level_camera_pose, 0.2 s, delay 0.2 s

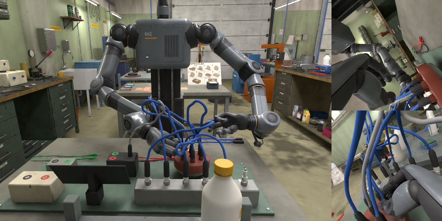R 53 345 709, 91 41 -3, -2 -3 -100, 6, tips 17 33 123, 24 54 125, 6 56 124, -13 40 60. L 185 310 793, -80 6 -60, 60 12 -79, 22, tips 17 -28 124, 25 -66 125, 6 -66 124, -13 -40 66. Base. Camera 473, 0 28 96, 100 1 0
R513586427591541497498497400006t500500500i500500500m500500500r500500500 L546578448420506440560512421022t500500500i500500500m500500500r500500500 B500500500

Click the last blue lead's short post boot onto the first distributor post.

R513586428595531494497490401000t504535484i498479490m500482491r500502496 Lt500501500i500499500m500499500
